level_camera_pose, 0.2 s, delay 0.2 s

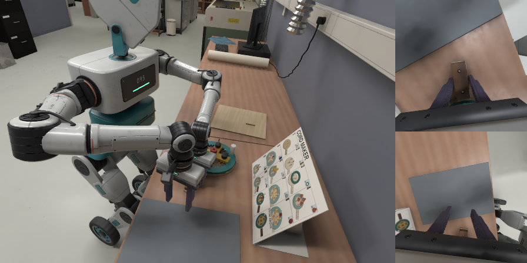R -14 589 430, 0 100 0, -89 0 46, 60. L 45 707 622, 0 100 0, -89 0 46, 48. Base. Camera 730, 5 59 81, 100 -8 0
R497647357500600500411500546060 L511677406500600500411500546048 B500500500

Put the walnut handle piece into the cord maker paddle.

L511675406500600500411500546070
